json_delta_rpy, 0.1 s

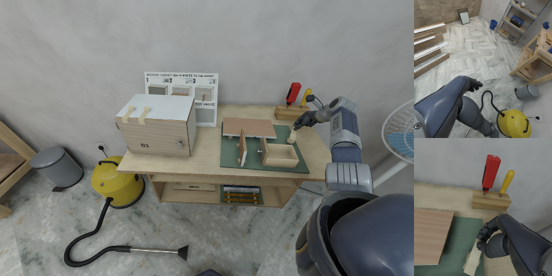R 541 -673 89, 21 32 -92, 69 -71 -9, 0, tips 15 40 124, 23 55 125, 6 54 125, -10 43 55, -22 42 51. L 328 434 288, 78 5 -62, 37 -84 39, 96, tips 15 12 123, 21 -106 124, 4 -106 125, -13 -107 122, -28 -104 102. Base. Head -20 43. Camera 111 -29 598, 69 -25 -68, -34 -94 0

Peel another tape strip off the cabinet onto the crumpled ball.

{"right": {"position": {"x": -1.2, "y": 1.2, "z": -0.4}, "rotation": {"roll": -3.3, "pitch": -1.5, "yaw": -0.2}, "grip": 0.10, "thumb": {"thumb_x": 0.0, "thumb_y": -5.1, "thumb_z": 0.0}, "index": {"index_x": -0.1, "index_y": 5.2, "index_z": 0.1}, "middle": {"middle_x": -0.1, "middle_y": 5.2, "middle_z": 0.0}, "ring": {"ring_x": 0.1, "ring_y": -1.1, "ring_z": 2.1}, "little": {"little_x": -0.2, "little_y": -1.0, "little_z": 2.0}}, "left": {"position": {"x": -0.5, "y": -0.1, "z": 0.2}}}
